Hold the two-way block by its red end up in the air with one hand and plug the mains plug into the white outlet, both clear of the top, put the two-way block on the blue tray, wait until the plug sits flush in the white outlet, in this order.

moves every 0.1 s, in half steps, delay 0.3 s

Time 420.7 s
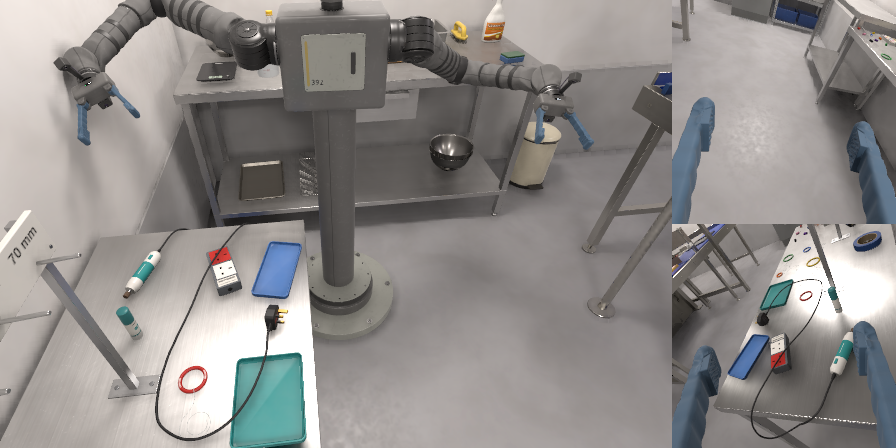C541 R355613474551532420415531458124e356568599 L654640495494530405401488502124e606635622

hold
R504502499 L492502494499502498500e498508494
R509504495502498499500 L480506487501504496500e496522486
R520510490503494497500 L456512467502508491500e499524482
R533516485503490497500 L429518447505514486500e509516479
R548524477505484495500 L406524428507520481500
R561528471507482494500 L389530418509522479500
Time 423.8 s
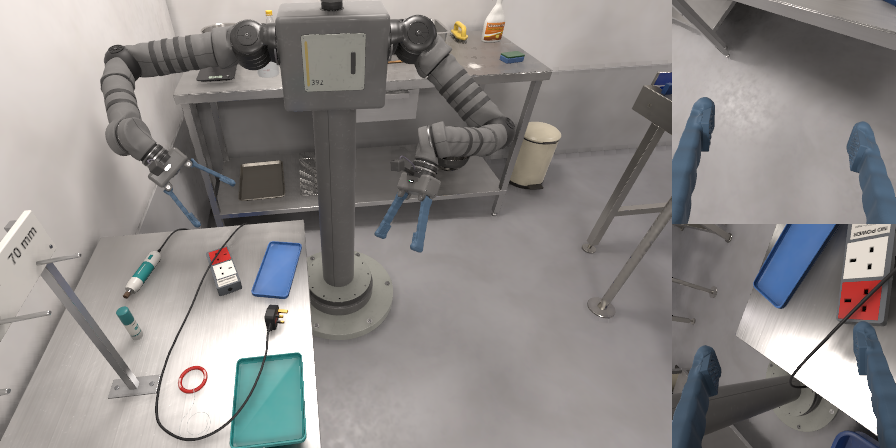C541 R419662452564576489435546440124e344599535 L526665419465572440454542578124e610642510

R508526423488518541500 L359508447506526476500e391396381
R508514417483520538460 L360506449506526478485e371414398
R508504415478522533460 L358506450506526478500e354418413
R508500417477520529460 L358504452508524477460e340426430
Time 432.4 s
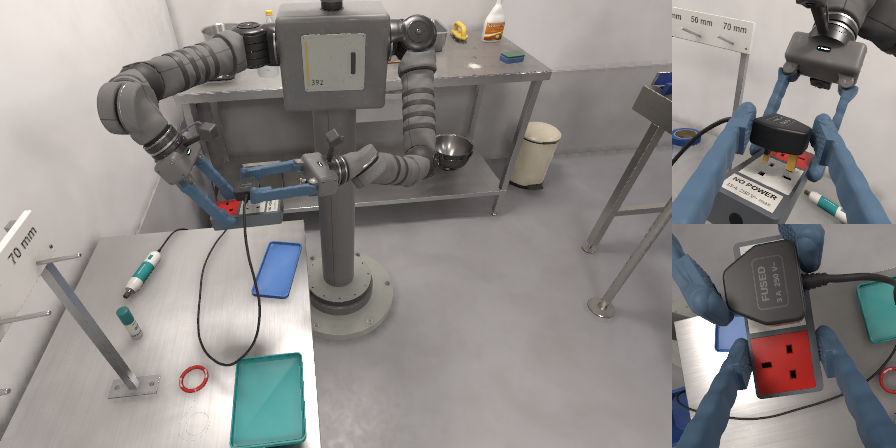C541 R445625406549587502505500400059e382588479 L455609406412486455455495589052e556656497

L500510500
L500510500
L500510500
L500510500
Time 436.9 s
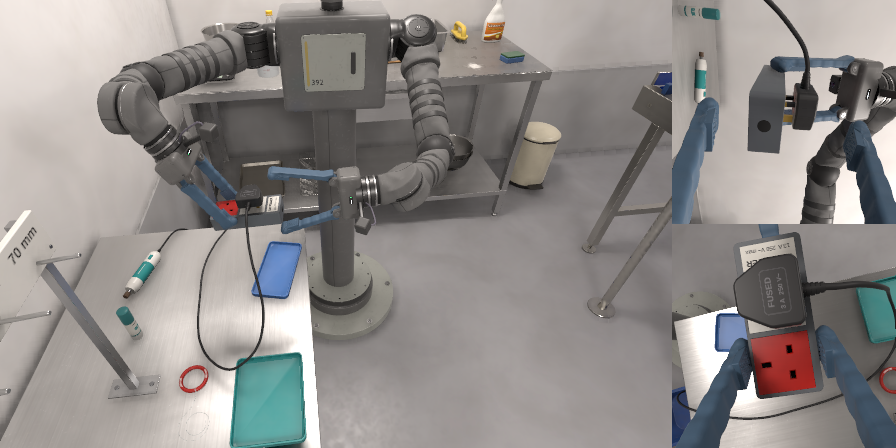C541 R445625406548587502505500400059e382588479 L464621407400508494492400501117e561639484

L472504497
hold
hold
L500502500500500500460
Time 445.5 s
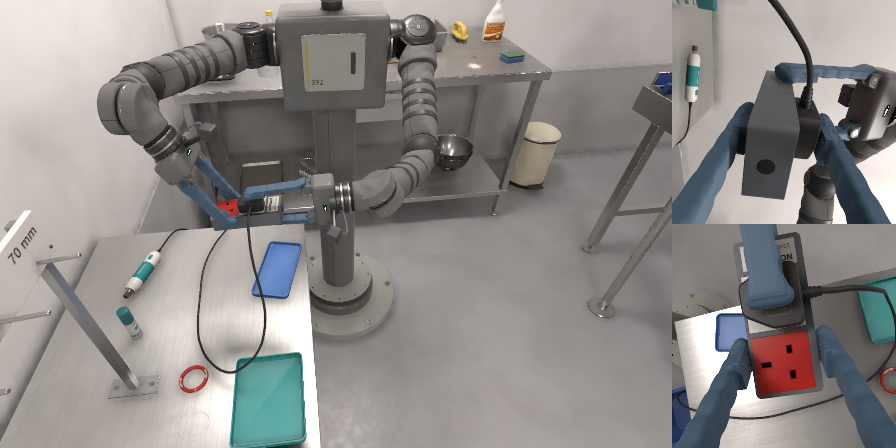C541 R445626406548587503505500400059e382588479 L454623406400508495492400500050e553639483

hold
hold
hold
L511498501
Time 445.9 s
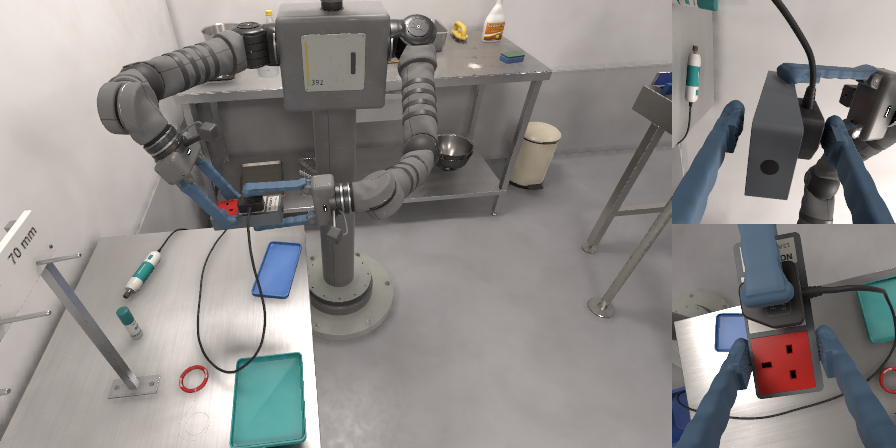C541 R445625406549587502505500400059e382588479 L454623406400508495492400500074e553639483

L527498501
L559496503
L590492504
R502502506500508500500 L616496514
R505506511500518500500 L625504526500500500509
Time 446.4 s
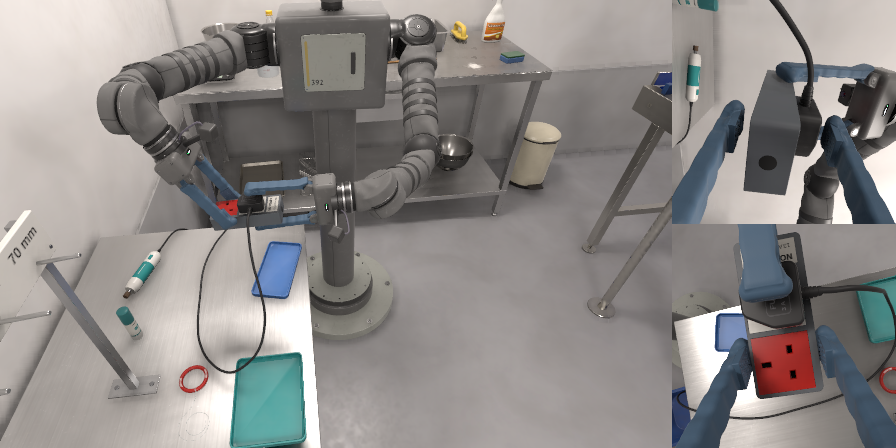C541 R445625406549587502505500400059e382588479 L457623407400508495492400500074e556639484

R510514522502540501500 L623520541e589540546
R518522535502562501500 L618532553500500500514e586546557
R523528546505580503500 L605538556e577544562
R525530553504588501500 L591536554500502500515e567536556
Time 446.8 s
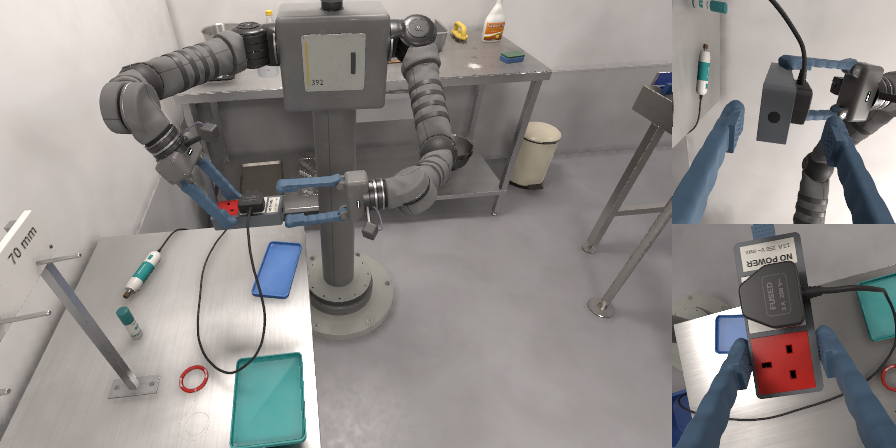C541 R446626407548588499498500400059e379590481 L476623409401508494492400500074e572643489

R525532555504592501500 L568528544
R525534555506594500500 L546520531
R525534555506594500500 L526510518
R524534556507596502500 L512506507
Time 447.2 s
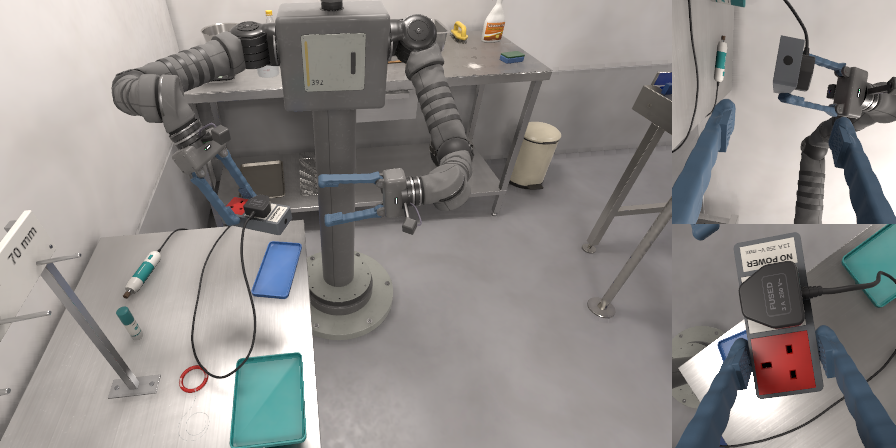C541 R450631414541589480453501412059e370597489 L494629418401509493491400500090e584651499

R524534558505596503500
R524534558505596503500
R521552554505590503500
R520578551505582503500e556500454
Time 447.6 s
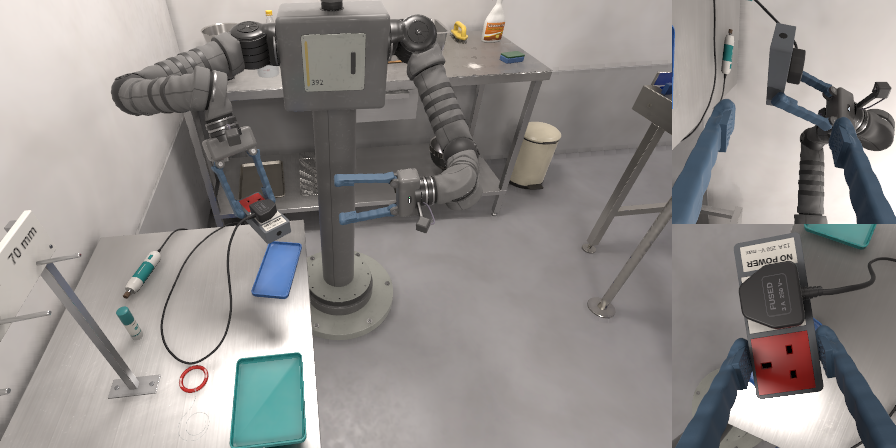C541 R454638425520591463410502457059e370599489 L498631421401508494492400500090e586651501

R514604538503562503500e544500465
R508622523502536501500e527500478
R501632510502516499500e514514492
R499636502e508536500
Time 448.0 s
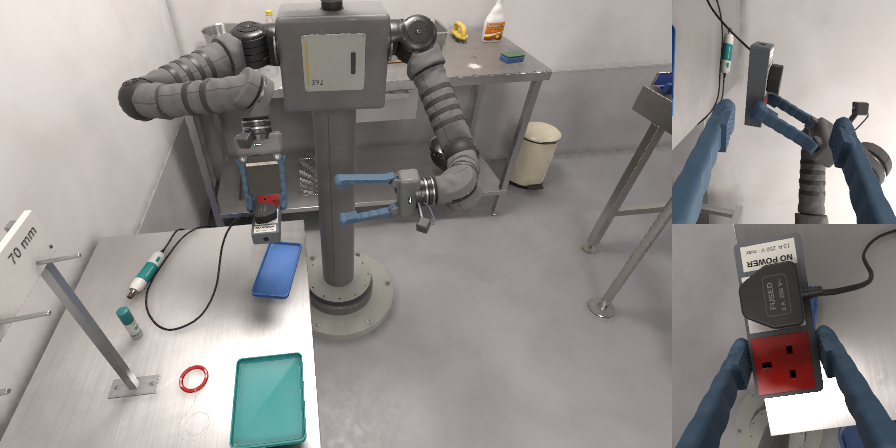C541 R458648433501592460400502501059e378600482 L498631421401508495492400500090e586651501

R501626502e509550502
R501610502e511540501
R499588502e510528499
R498566501
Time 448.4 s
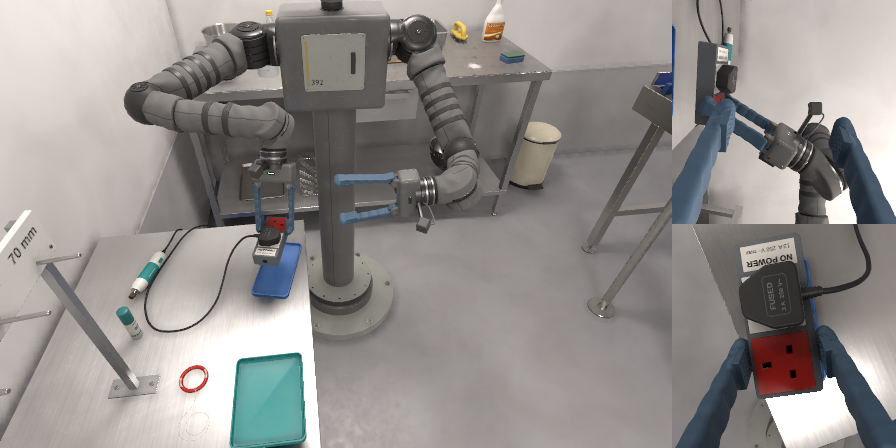C541 R458670435496592461401501512059e381604481 L498631421401508495492400500090e586651501

R498546501
R500530500
R500518500
R500508500499500502500
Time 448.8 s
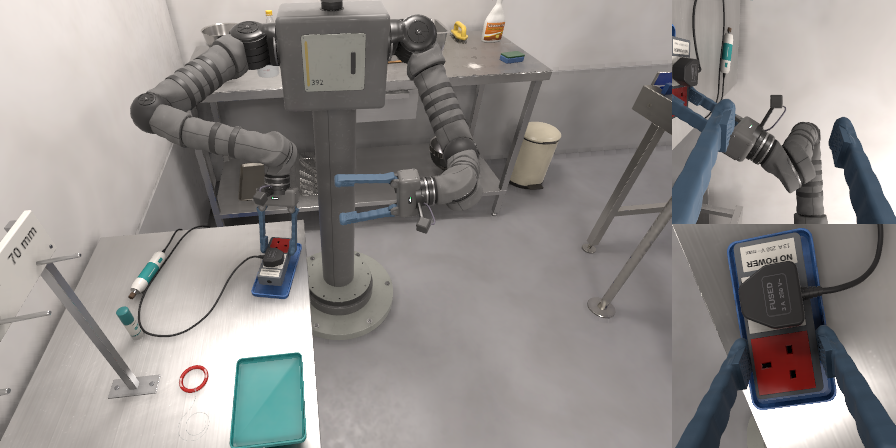C541 R458685435496592461401501512059e381609482 L498631421401508495492400500090e586651501

hold
hold
hold
hold
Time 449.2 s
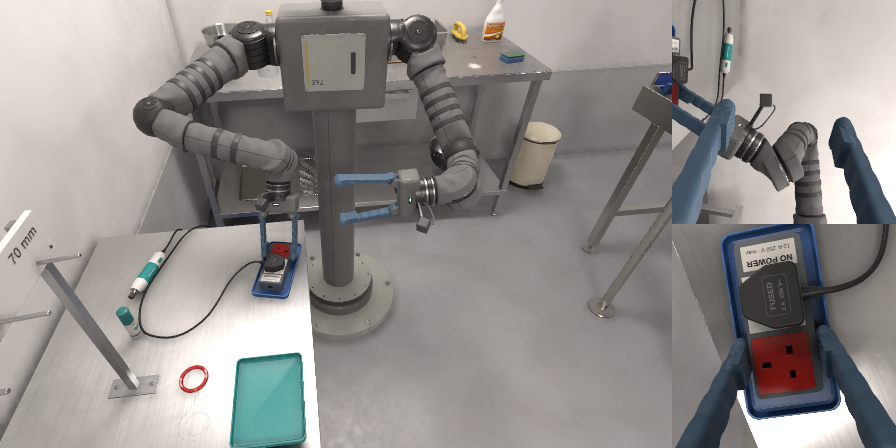C541 R458688435496591460401500512059e382610481 L498631421401508495492400500090e586651501

hold
hold
hold
hold
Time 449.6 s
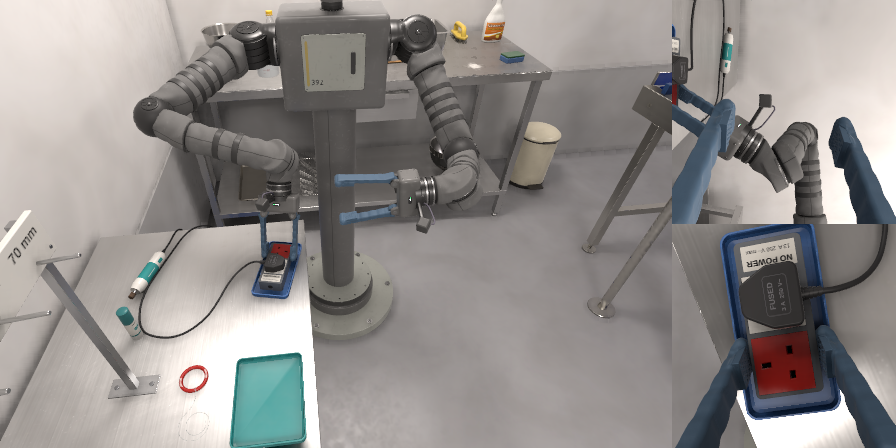C541 R458688435495591460401500512059e382610481 L498631421401508495492400500090e586651501

hold
hold
hold
hold
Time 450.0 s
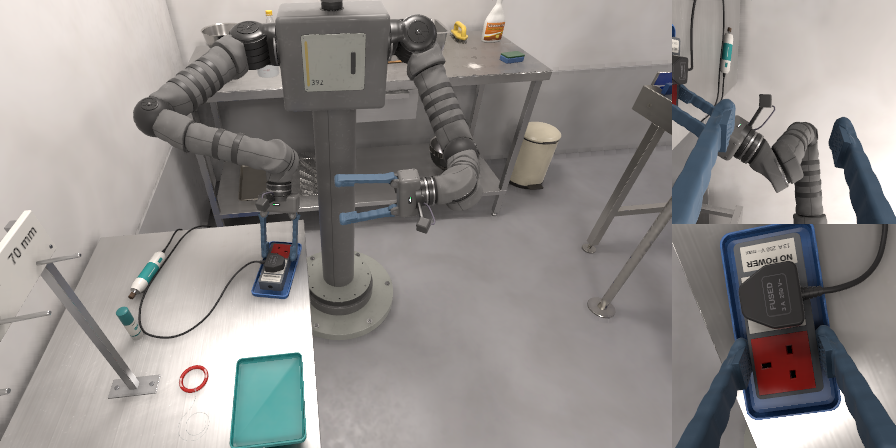C541 R458688435495591460401500512059e382610481 L498631421401508495492400500090e586651501

R501502502502502499510
hold
hold
hold
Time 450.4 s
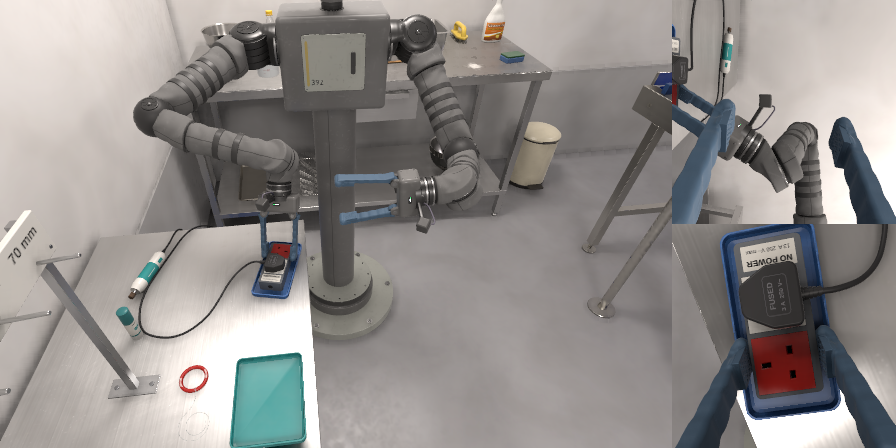C541 R458688435495591460401500512059e382610481 L498631421401508495492400500090e586651501

hold
R499500498
R500494500
R499482504
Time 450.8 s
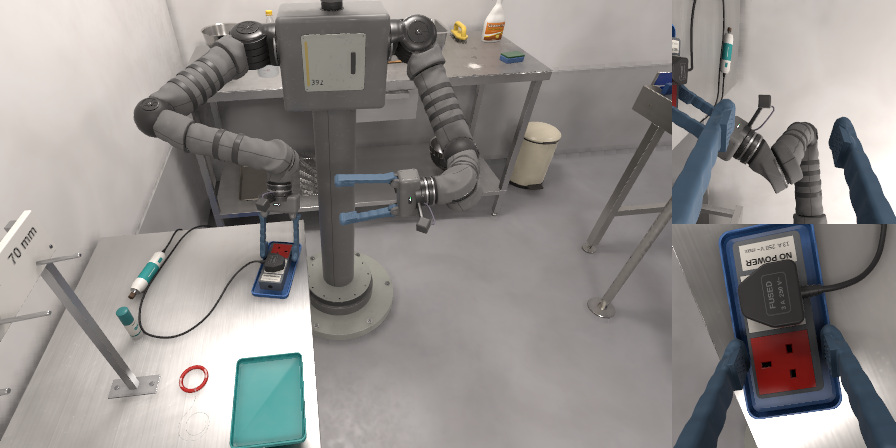C541 R458689435495592460401500513069e383610481 L498631421401508495492400500090e586651501

R501462510
R503436518
R491420521
R464418514501500502500
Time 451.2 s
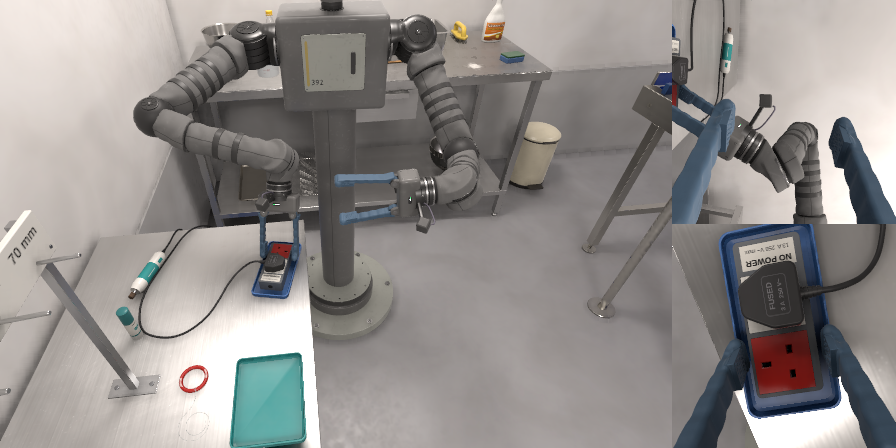C541 R458686436495592460401500513069e382609481 L498631421401508495492400500090e586651501

R432432502
R404454489504502505500
R385472482504502505500
R375482476504502507500
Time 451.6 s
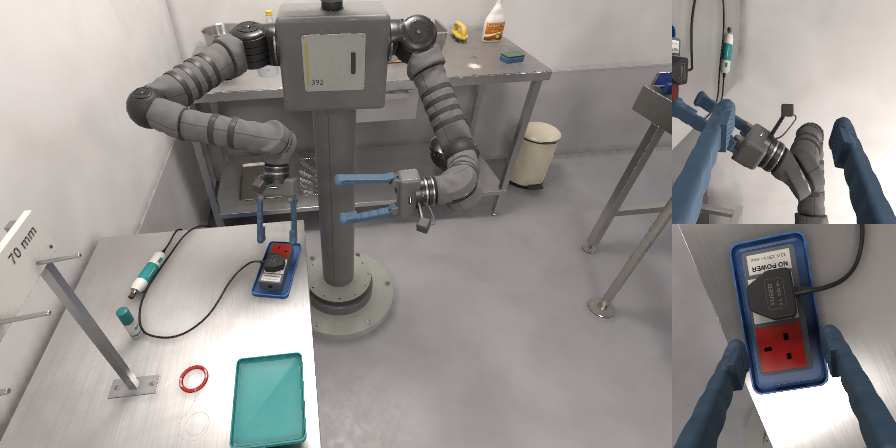C541 R453673438495592460401500512069e376601484 L498631421400508495492400500090e586651501

R371488477502502508500
R371494477502502508500
R372500479502504506500
R370506480502504506500
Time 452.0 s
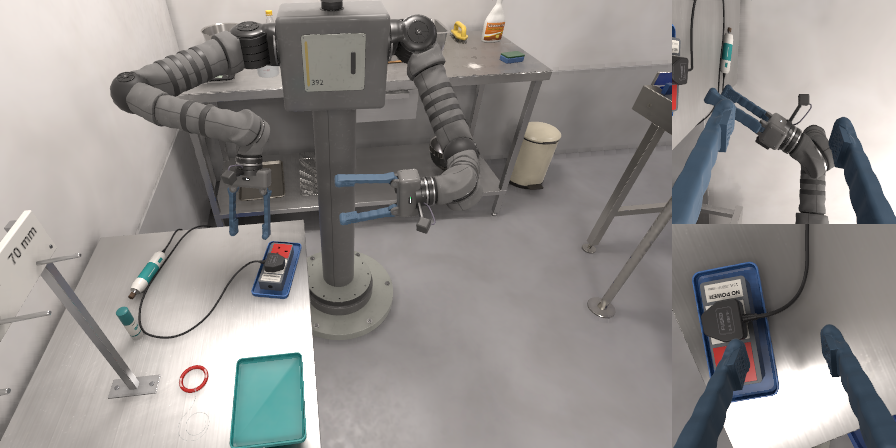C541 R435669435492592462401497513069e364597495 L498631421401508495492400500090e586651501

R371512483502502506500e458490565
R372518485502502508500
R372522487502502508495
R375528489502502508500
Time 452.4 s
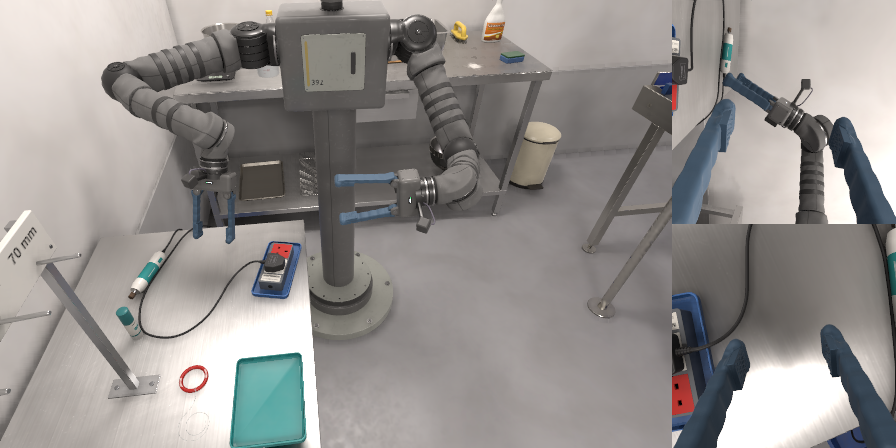C541 R413669431488592463401493515069e355596507 L498631421401508495492400500090e586651501

R383528490500502506492
R398524493500502506500
R420520495
R443512495
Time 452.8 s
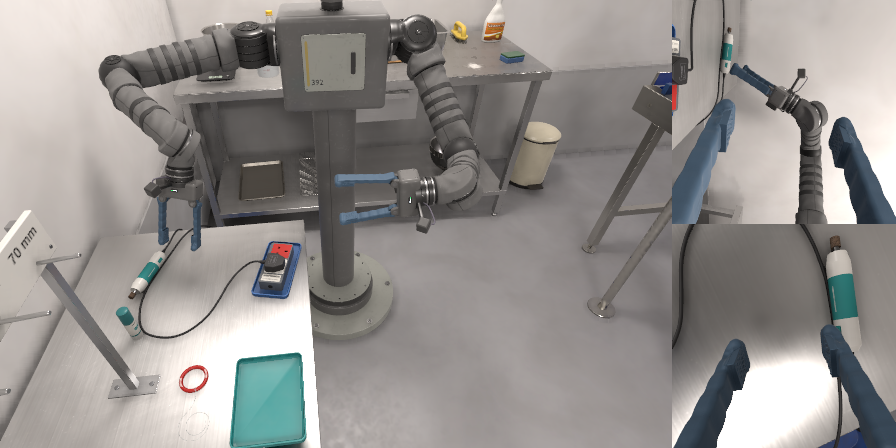C541 R389674429483592465402488516069e350596516 L498631421401508495492400500090e586651501

R464508497501500502500
R483504498
hold
hold
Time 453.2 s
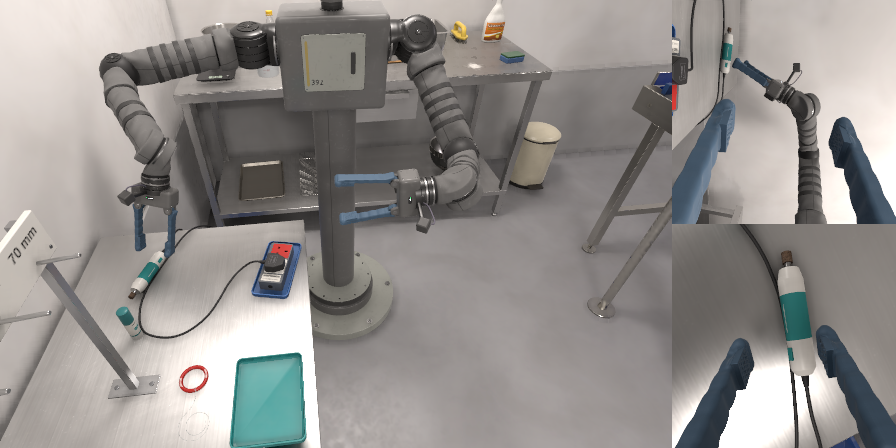C541 R378676428482592465402487516061e348596520 L498631421401508495492400500090e586651501

hold
R497510490502502506484
R492522479502500514480
R489538468503500518500
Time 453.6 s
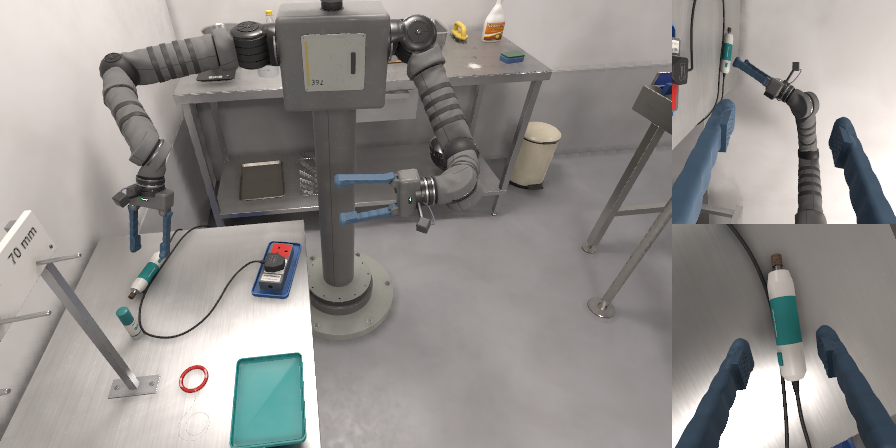C541 R377677428481592465402486516061e348596520 L498631421401508495492400500090e586651501

R484548465503500520500
R483550469e525514454
R485546477500500508500
R488536485
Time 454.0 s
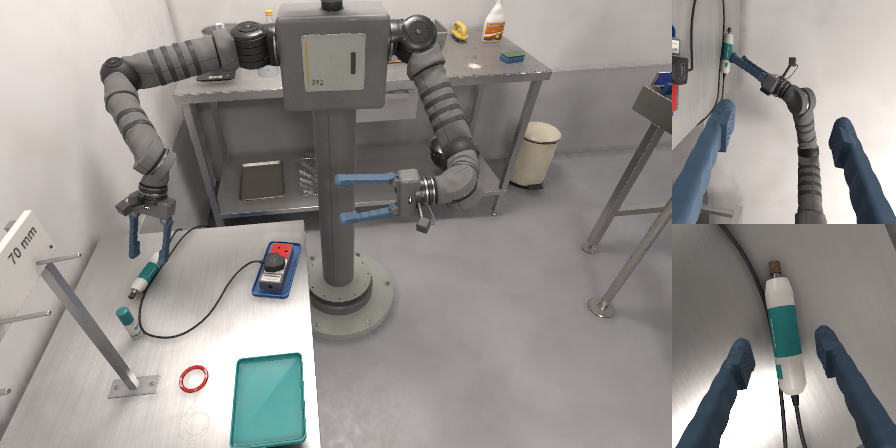C541 R375682423473590467404478516041e352598514 L498631421401508495492400500090e586651501

R491528490499500502487
R492518494
R497510497500500500500
hold
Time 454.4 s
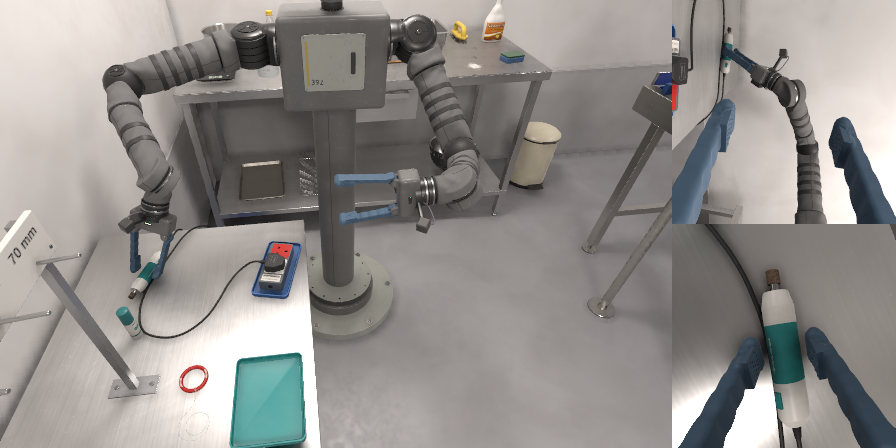C541 R373689420470589467405474516030e354600509 L498631421401508495492400500090e586651501

R498510499499500498500
R498510499499500488500
R499510498496500478500
R500510500494500464500
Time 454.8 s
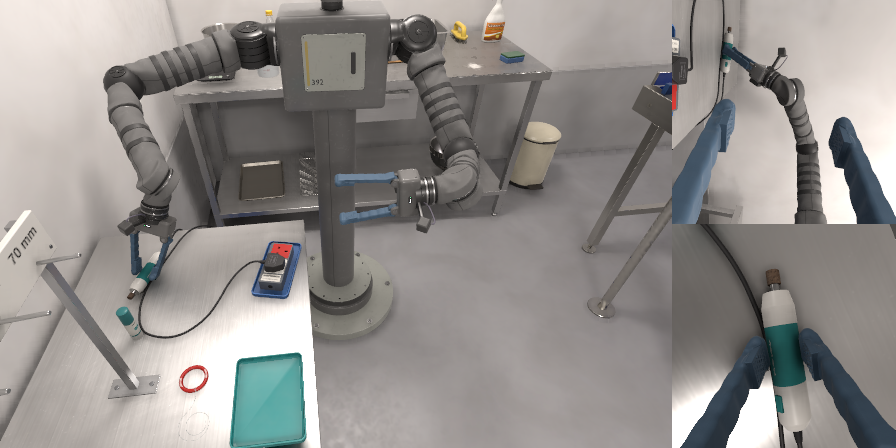C541 R373689420470590467405474516030e354600509 L499631421400508495492400500090e586651501

R500510500491500453500
R501510502491500444500
R501510502491500442497
R501510502491500442500
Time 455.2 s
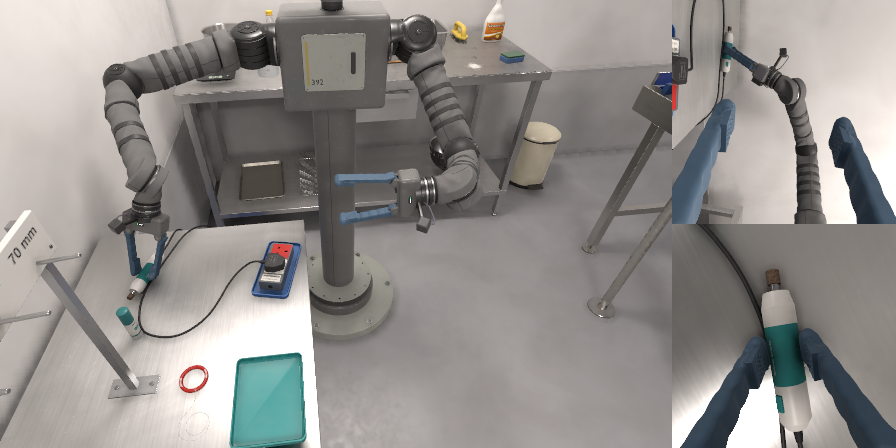C541 R373689419486592465402492517030e351600515 L499631421401508495492400500090e586651501

R501508502491500444500
R498508501491500453500
R498508501492502465508
R498508499496502478500
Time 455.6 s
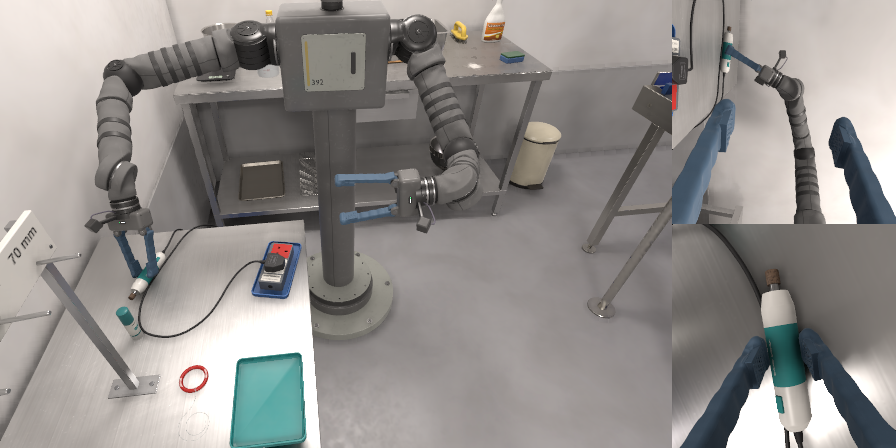C541 R373689419518590459405526516030e348601523 L499631421401508495492400500090e586651501

hold
hold
hold
hold
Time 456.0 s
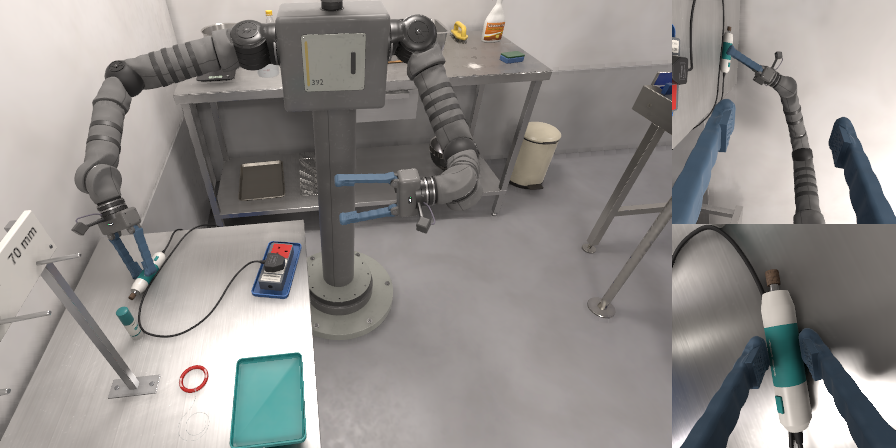C541 R372689420533584457411543515035e347602525 L498631421401508495492400500090e586651501

hold
hold
R495492505
R491478513
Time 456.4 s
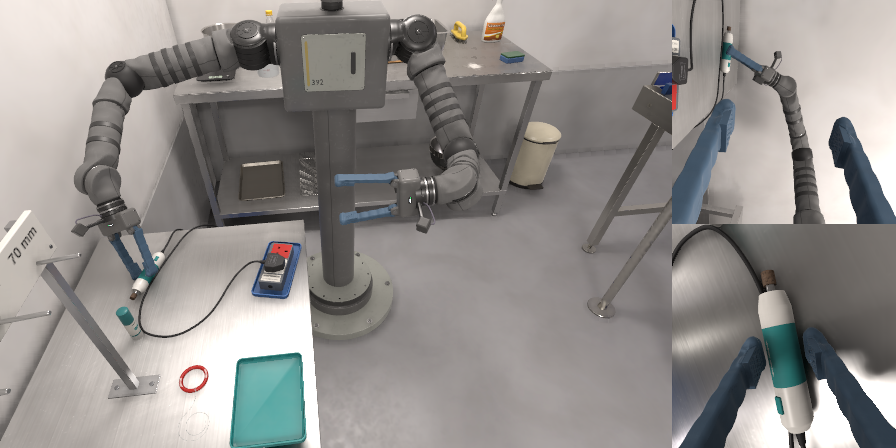C541 R373689419532584457411542516037e348602525 L498631421401508495492400500090e586651501

R485454523500500506500
R488432530500500515510
R497418534503498532500
R507412533505498548522
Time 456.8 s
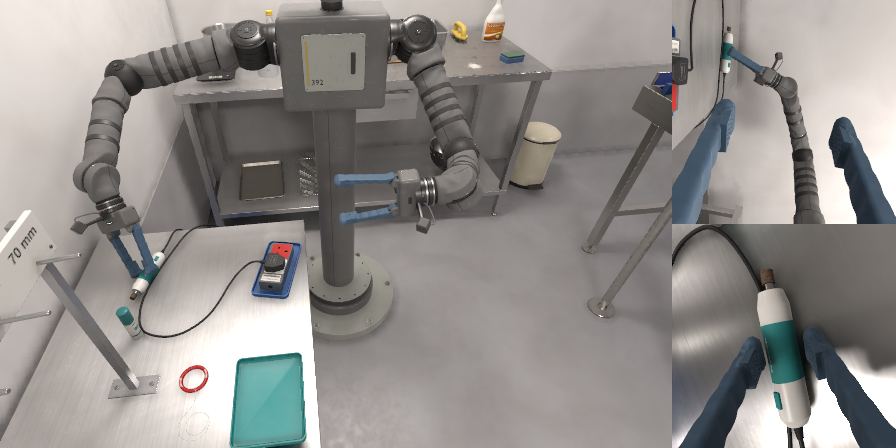C541 R371686421532584457410542515038e346601527 L498631421401508495492400500090e586651501

R514408529506500561500
R514408527505502563514
R511416524504502559500
R510428520503502549500
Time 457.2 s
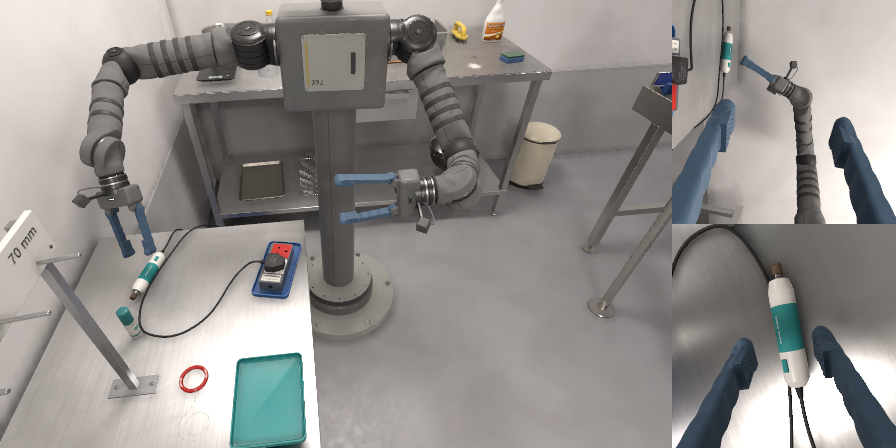C541 R372672427511590459403519515060e344595533 L498631421400508495492400500090e586651501

R508448512504502536500
R506466509502502524500
R504482505
R501492504502500506503
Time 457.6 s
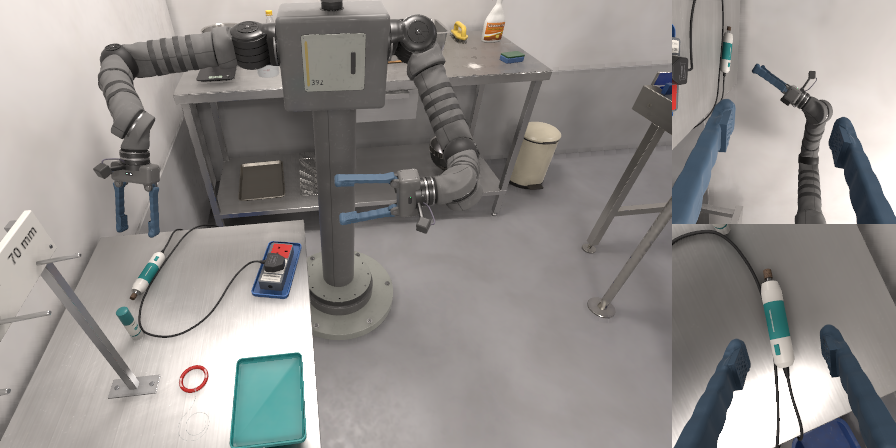C541 R374658431481590460402487516068e345593530 L498631421400508495492400500090e586651501

R500498500
hold
hold
hold
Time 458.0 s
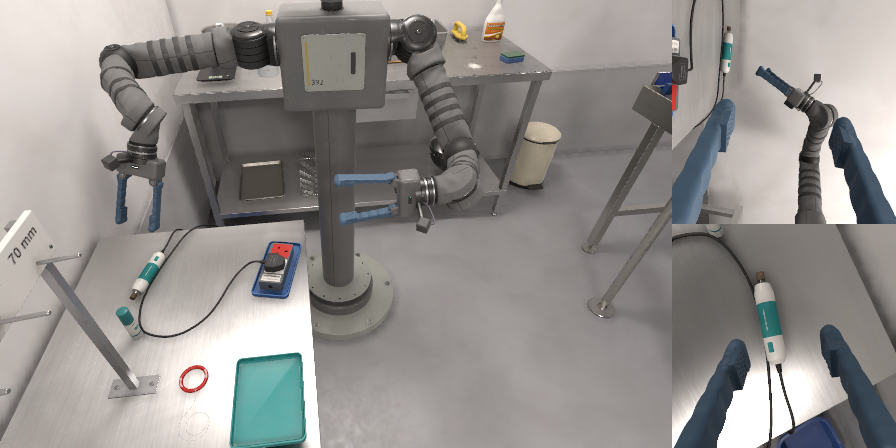C541 R374657432478589461403483516068e345593529 L498631421401508495492400500090e586651501

hold
hold
hold
hold
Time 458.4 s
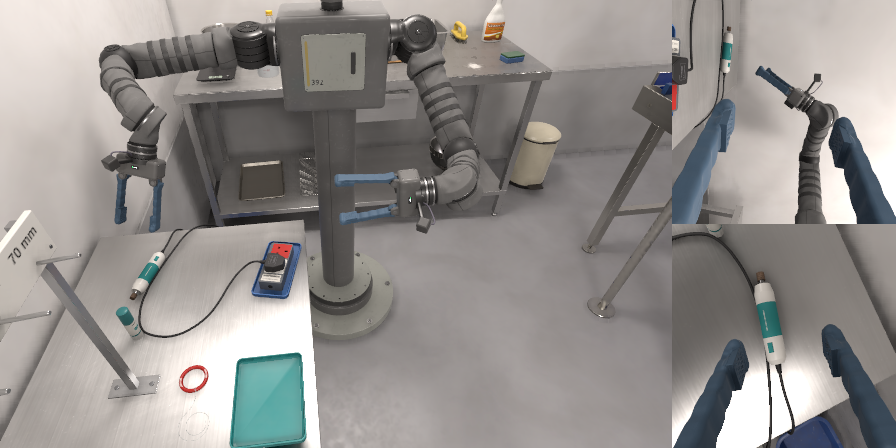C541 R374657432478589461403483516071e345593528 L498631421401508495492400500090e586651501

hold
hold
hold
hold
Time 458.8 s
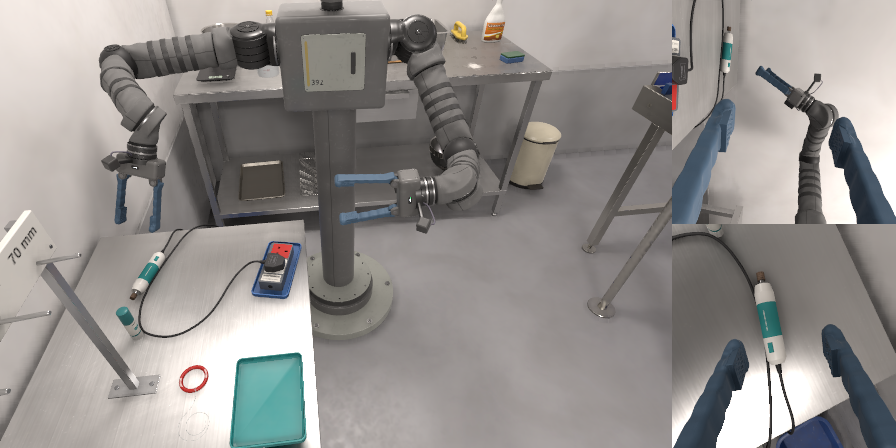C541 R374657432478589461403483516071e345593528 L498631421401508495492400500090e586651501

hold
hold
hold
hold
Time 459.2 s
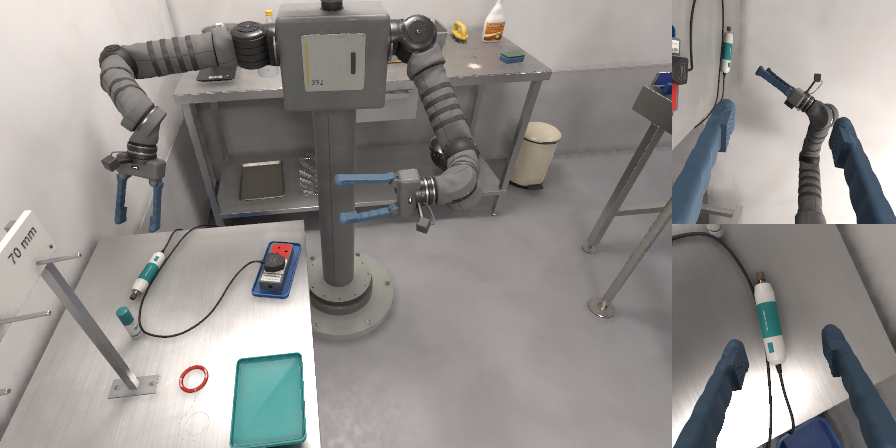C541 R374657432478589461403483516071e345593528 L498631421401508495492400500090e586651501

hold
hold
hold
hold
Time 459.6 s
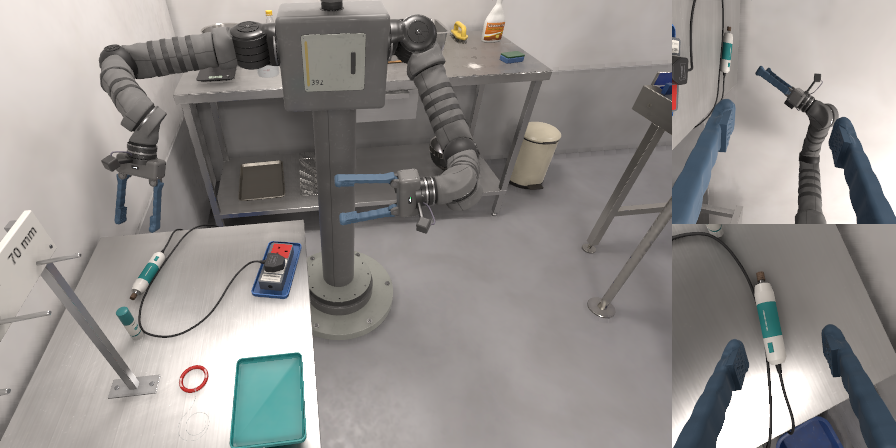C541 R374657432478589461403483516071e345593528 L498631421401508495492400500090e586651501

done
